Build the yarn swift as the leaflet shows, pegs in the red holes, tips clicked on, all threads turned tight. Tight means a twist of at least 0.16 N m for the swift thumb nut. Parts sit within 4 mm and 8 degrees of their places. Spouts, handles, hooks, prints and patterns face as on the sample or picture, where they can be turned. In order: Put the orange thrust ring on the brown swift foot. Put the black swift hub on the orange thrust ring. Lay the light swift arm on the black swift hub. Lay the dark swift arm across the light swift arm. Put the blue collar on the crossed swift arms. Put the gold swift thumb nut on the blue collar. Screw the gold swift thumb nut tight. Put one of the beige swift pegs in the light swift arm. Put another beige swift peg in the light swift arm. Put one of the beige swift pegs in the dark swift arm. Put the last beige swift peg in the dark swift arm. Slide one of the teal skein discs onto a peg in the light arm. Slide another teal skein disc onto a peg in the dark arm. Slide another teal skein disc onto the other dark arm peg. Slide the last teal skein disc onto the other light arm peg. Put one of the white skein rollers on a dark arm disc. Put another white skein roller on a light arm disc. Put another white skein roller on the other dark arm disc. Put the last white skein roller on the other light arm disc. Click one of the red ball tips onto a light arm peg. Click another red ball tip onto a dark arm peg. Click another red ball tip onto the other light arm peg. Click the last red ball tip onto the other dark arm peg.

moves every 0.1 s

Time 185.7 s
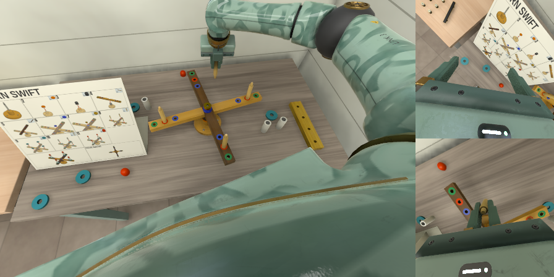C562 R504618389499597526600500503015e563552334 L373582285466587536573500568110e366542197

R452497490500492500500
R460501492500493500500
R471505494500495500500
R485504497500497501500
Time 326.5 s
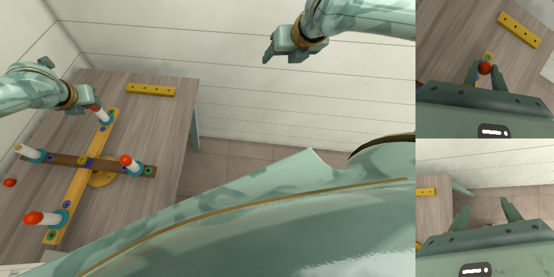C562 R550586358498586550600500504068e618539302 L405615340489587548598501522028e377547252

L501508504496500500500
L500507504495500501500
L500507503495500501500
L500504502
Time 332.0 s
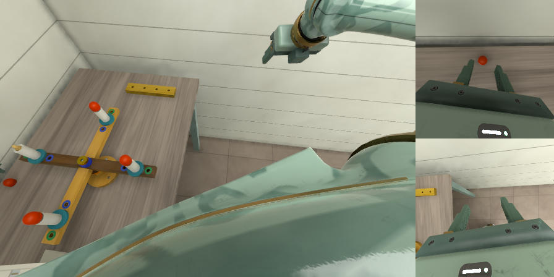C562 R550586358498586550600500504068e619539302 L319644286453587517535500594046e367554223

L485522502500494500500
L495513501
hold
hold
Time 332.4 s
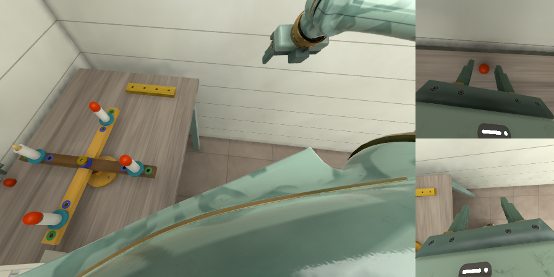C562 R550586358498586550600500504068e618539302 L315650287452587514530500596046e370559228

hold
hold
L501507501
L502513502501500501500
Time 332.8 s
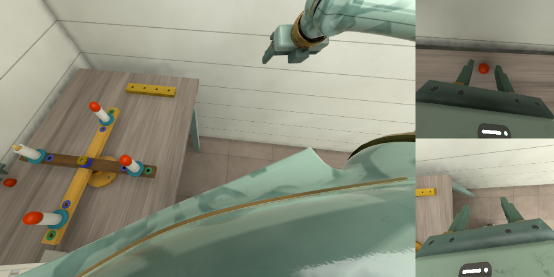C562 R550586358498586550600500504068e618539302 L316652287452587514530500595046e370560229

L502518502
L501519501
L501517500
L501513499
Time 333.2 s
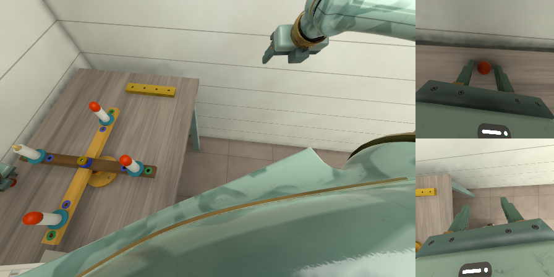C562 R550586358498586550600500504068e618539302 L316660288452586515530500596046e373565233

L500507500
hold
L500499500
L500499500500500500460
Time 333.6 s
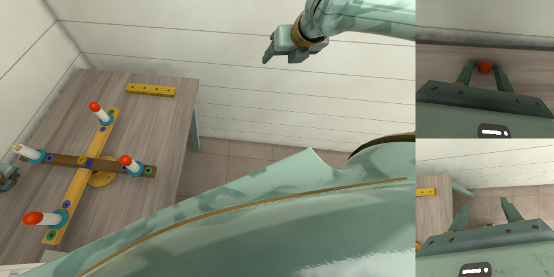C562 R550586358498586550600500504068e618539302 L316661287452586515530500596046e374567234

L500499500500500500460
L501499500500500500462
hold
hold
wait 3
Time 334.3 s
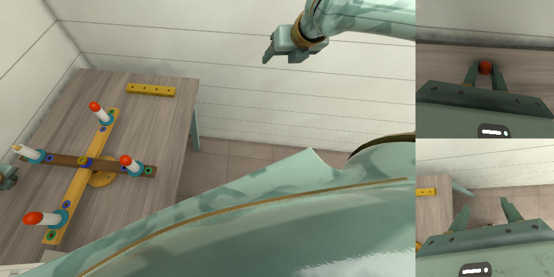C562 R550586358498586550600500504068e618539302 L316661287452586515530500596029e374567234

L500488500
L500475499e488478489
L502462498
L505456498
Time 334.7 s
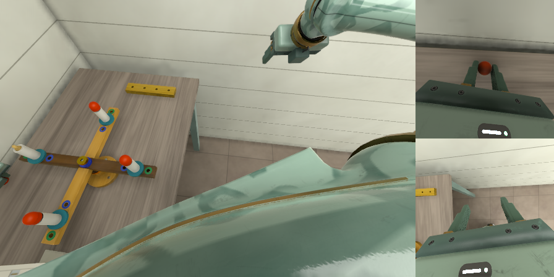C562 R550586358498586550600500504068e619539302 L316652287451586515530500595029e370559229

L509451497
L513451495
L520454492
L528460490
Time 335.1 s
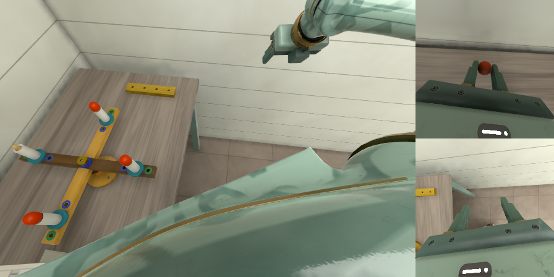C562 R550586358498586550600500504068e618539302 L322631285451586515530500595029e365547216

L536468488
L542475489
L545478496
L545479505
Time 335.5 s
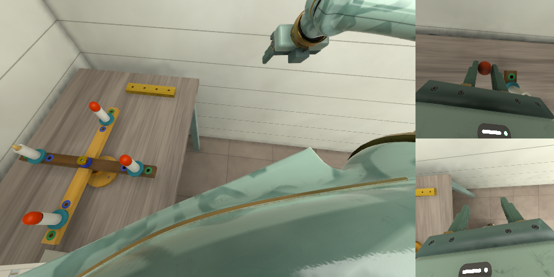C562 R550586358498586550600500504068e618539302 L339619281451586515530500595029e365543206

L543480517e499493516
L539481527
L534483533
L530487534
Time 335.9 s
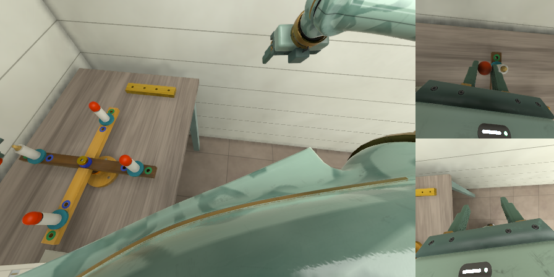C562 R550586358498586550600500504068e618539302 L356611291452586515530500596029e365540216

L523494528500500499500
L517501520
L509503510
hold
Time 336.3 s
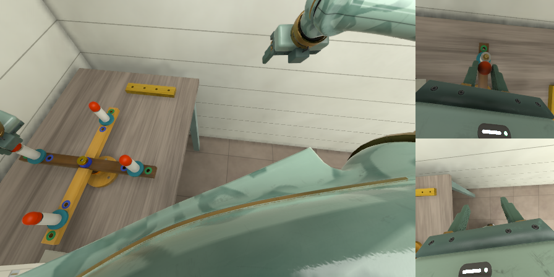C562 R550586358498586550600500504068e618539302 L363610300452587514530500596029e366541227

hold
hold
hold
L492500503
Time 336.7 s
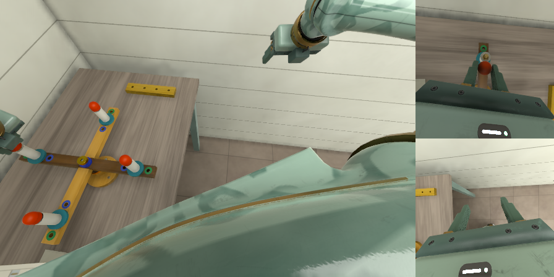C562 R550586358498586550600500504068e618539302 L363610300452587515530500596029e366541227

L484501505
L483504506
L486506505
L492507502
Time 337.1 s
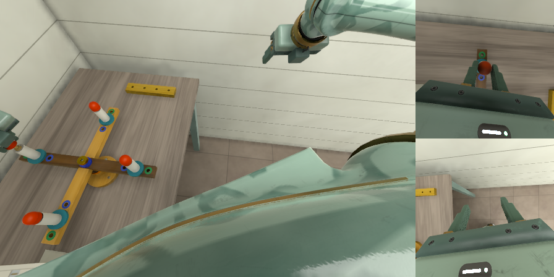C562 R550586358498586550600500504068e619539302 L357612303452587515529500596029e367542228

L498507500
L500508500
L500508500
L499508500500501498500
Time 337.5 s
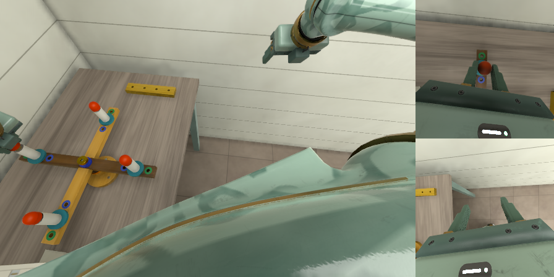C562 R550586358498586550600500504068e618539302 L356615303452587515530500596029e367543228

L497507500500501496500
L496506500499500495500
L496506500499500495500
L498504500500500497500
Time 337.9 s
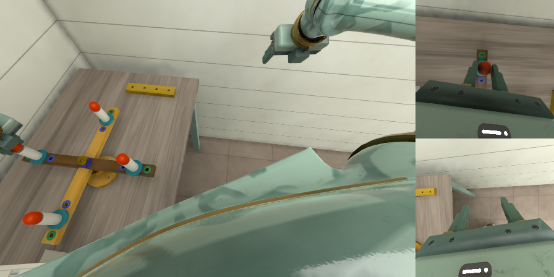C562 R550586358498586550600500504068e618539302 L355618303458590514530499595029e367544228

hold
hold
hold
hold
L500503499
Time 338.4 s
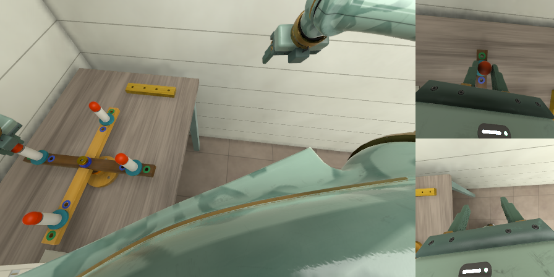C562 R550586358498586550600500504068e618539302 L355619303459590514530498595029e367544228

L501506499
L501508499
L501510499
L501512499
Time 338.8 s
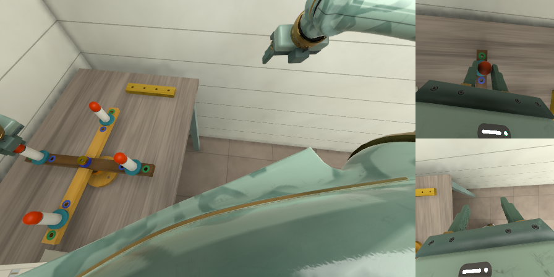C562 R550586358497586550600500504068e618539303 L354620304458589515530498595029e366545228

L501514499
hold
L500513498
hold
hold
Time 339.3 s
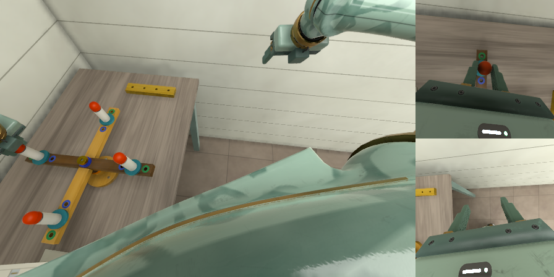C562 R550586358497586550600500504068e618539303 L354620304457589515530498595029e366545229

L500504498
L499497499
L501494499499500501500
L503492499500500504500
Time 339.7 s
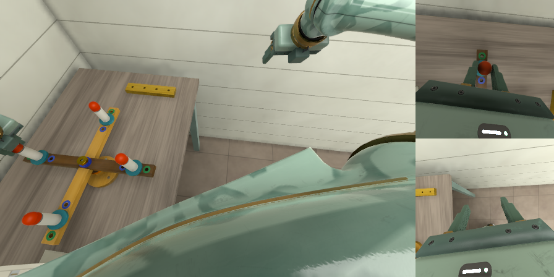C562 R550586357498586550600500504068e619539302 L355619303458589514530499595029e367544228

L504492499501500505500
L504494499501500504500e500495502
L502496500
L501498500500500501500
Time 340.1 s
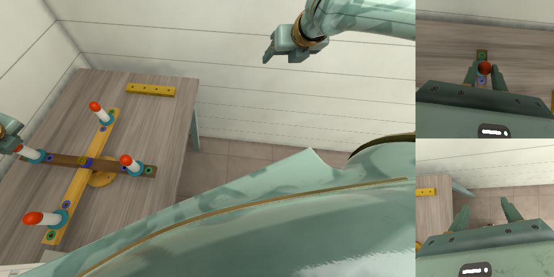C562 R550586358498586550600500504068e618539302 L356616303452587516530500595029e367543228

hold
hold
hold
L500500500500500500517
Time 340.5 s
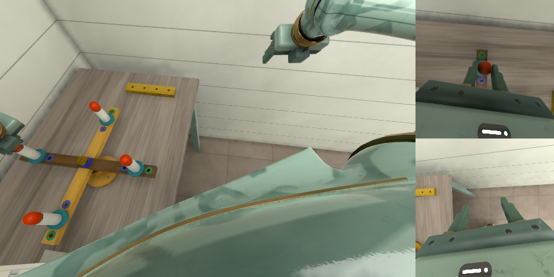C562 R550586358498586550600500504068e618539302 L356616303452586515530500595029e367543228

hold
hold
hold
L500494499
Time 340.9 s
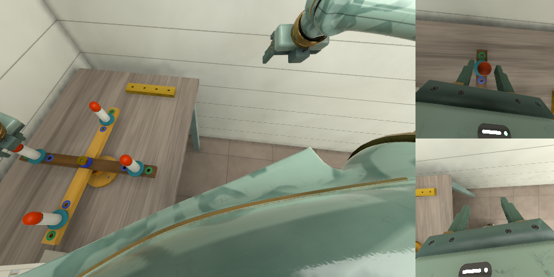C562 R550586358498586550600500504068e618539302 L356616303452586515530500595046e367543228

L500483499
L503472497
L509465491
L514461485500500500524
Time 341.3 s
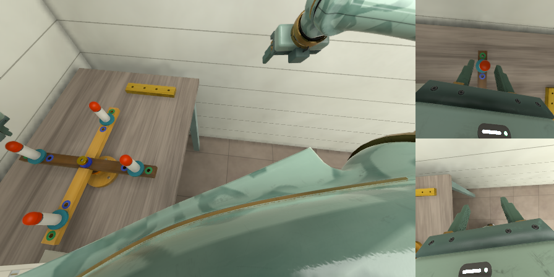C562 R550586358498586550600500504068e618539302 L359604300452586516530500595046e366539225

L518462480
L518465479
L516471482499499500500
L511481488
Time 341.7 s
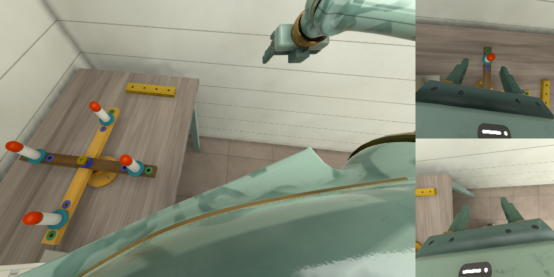C562 R550586358498586550600500504068e618539302 L365591293452586516530500595070e365534218

L505492495
L501498498
hold
hold
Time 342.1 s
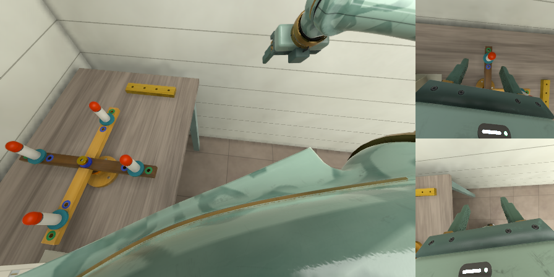C562 R550586358498586550600500504068e618539302 L367589292452586515530500595070e365533217

hold
L500500500
hold
hold
